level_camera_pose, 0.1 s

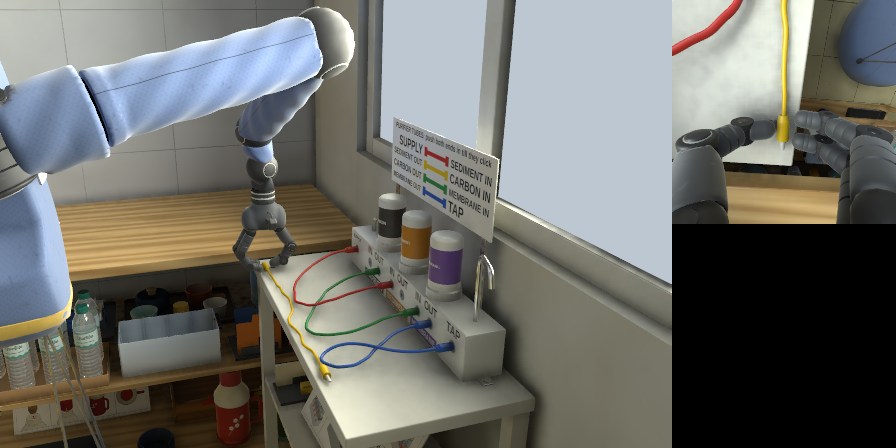R -180 632 1463, 0 100 0, -94 0 -33, 20, tips 0 -22 158, 15 21 160, -15 21 160. Base. Camera 641, 0 33 94, 100 0 0
R455658616500600500406500467020t500500500i500500500m500500500 B500500500

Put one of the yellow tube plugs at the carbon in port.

R455659616500600500406500467021t500499500
